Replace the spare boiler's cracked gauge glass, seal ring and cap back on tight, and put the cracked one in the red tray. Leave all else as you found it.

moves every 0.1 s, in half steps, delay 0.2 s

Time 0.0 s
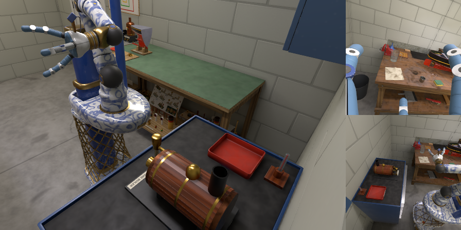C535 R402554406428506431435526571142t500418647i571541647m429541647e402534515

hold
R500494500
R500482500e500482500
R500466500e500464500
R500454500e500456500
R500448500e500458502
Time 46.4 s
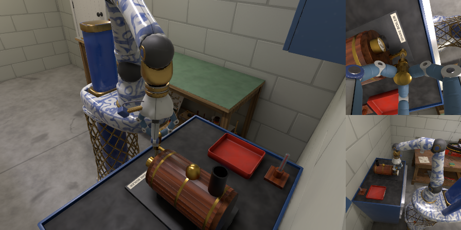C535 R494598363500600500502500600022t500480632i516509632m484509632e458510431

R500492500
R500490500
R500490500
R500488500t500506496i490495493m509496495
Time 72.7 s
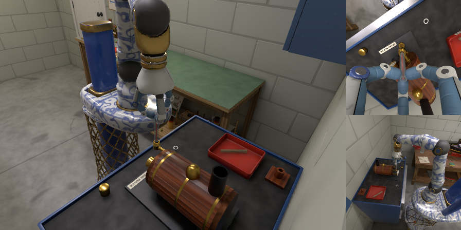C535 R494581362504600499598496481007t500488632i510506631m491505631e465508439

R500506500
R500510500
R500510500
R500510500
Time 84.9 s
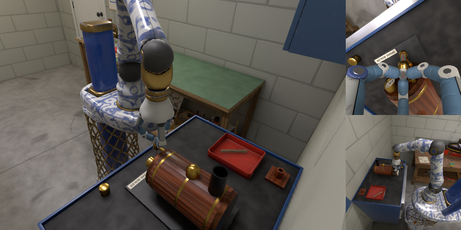C535 R494601362500600500598500481012t500485632i512507632m488506632e467509434

Rt500503498i497497497m504497497
R500500500500502500500t500500499i499500500m501500500
Rt500499500i501501500m499501500
Rt500498500i502501500m498501500
Rt500497500i503501500m497501500
R500496500t500492500i507504500m492504500
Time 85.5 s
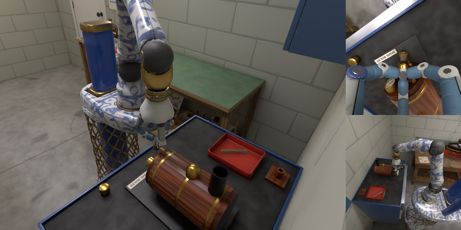C535 R494601362500600500598500480013t500485632i512507632m488507632e467509434

R500478500t500488501i511507501m488507501
R496462499500496500500t500487502i512507501m488508501
R475466485500486500500
R450480470500470500500t500496500
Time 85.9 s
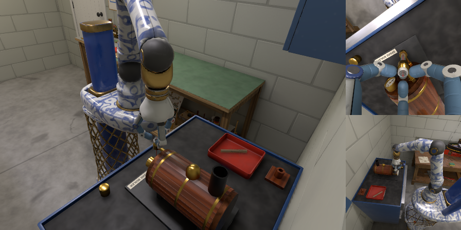C535 R494599362500600500598500480028t500477632i519511632m481510632e467509434

R431500456500442500500e475508472
R420516451500418500500t500500499
R420534453500406500500
R427548455500402500500
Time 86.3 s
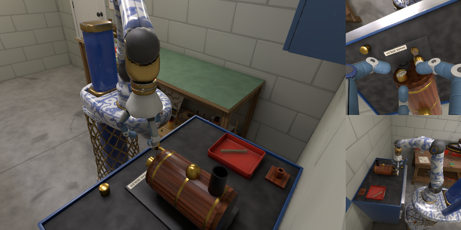C535 R482595355500600500599500515047t500468633i527516633m473516633e462511430

R433564458498406499500
R436576461498416499500
R446578468498436501500
R461570475498460501500
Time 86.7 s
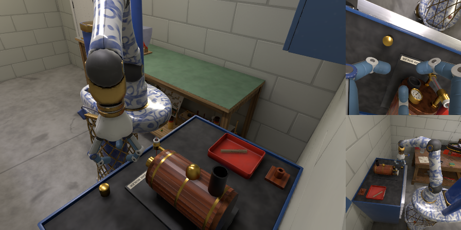C535 R466607345501600501565499576047t500469633i527516633m473516633e455516419

R477554485498480501500
R489538495
R496520499500498500500
R500506500500500500500
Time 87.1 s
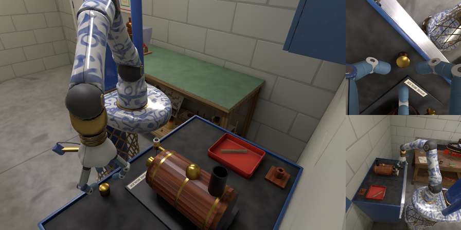C535 R458620341500600500543500590047t500469633i527516633m473516633e451521413

hold
hold
hold
R500518500t500502500i497499500m503498500
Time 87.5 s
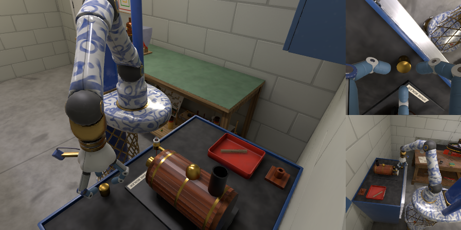C535 R458623341500600500543500590047t500469633i527516633m473516633e451521412

R499536502t500504500i495497500m505497500
R498538501
R499528502t500503500i495497500m505497500
R499516502t500506500i495497500m505497500
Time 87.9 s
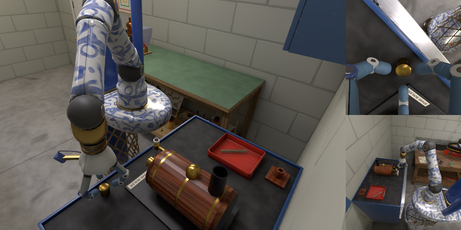C535 R458627341500600500543500590042t500470633i525515633m475515633e451523410

R500504500i495497500m505497500
Rt500504500i495497500m505497500
Rt500503500i495497500m505497500
Rt500503500i495497500m503498500
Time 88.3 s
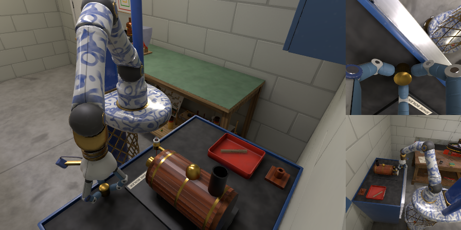C535 R457631341500600500543500590028t500477633i519511633m482511633e451524409

Rt500499500i499499499m502499499
Rt500505496i491495493m510494493
Rt500512491i483491486m518490485
R500496500t500517488i478488481m522487480
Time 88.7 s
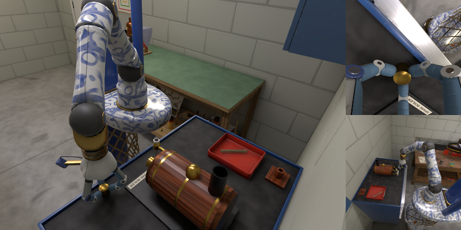C535 R457631341500600500543500590024t500478633i516509634m483510634e451524409

R502478501500498500500t500516490i479489483m521488482
R504456501500496500500t500515491
R510436507500492500500
R521424514500486500500
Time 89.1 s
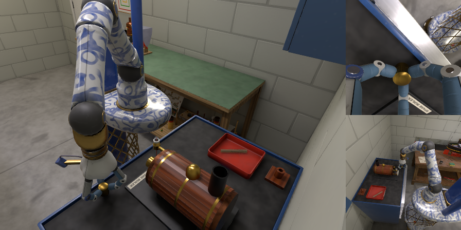C535 R458628341500600500542500591022t500479631i516508632m485509632e451522411

R539418523500482500500
R554418532500478500500
R564424539502474501500
R571434543502472501500
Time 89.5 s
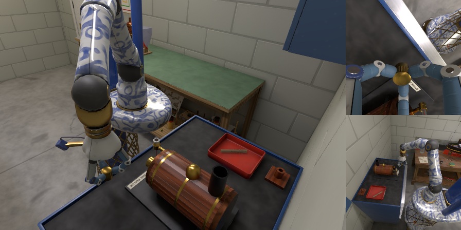C535 R464611345500600499532501595022t500479632i516508632m485509632e454515421

R576444546502474499500
R578452549502476499500
R571464545500480500500
R562476538500486500500
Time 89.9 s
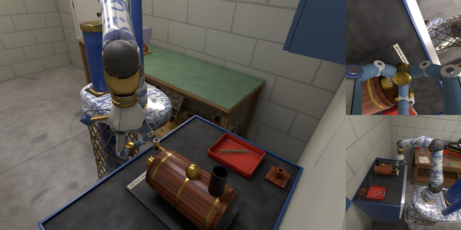C535 R478598353500600500514500599022t500479632i516508632m485509632e458511428

R546492527502492499500
R531502517502494499500
R514504508
hold
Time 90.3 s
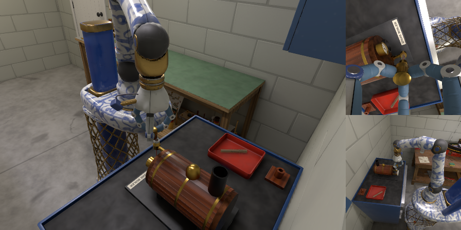C535 R492593362500600500502500600022t500479632i516508632m485509632e461509434

hold
hold
R500502500
R499506502
